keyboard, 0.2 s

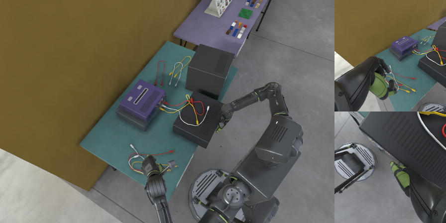R 432 1288 603, 64 67 -37, -58 74 34, 23, tips 55 104 75, 26 141 100, 5 143 112, -17 142 101, -40 122 85. L -48 970 284, 30 91 30, 70 1 -71, 11, tips 18 -28 106, 17 -66 108, 7 -43 74, -10 -40 66, -21 -40 59. Base. Camera 1391, 0 86 51, 100 0 0

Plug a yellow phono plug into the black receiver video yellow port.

R> a3 r2 w2 z7 middle 0 3 -4
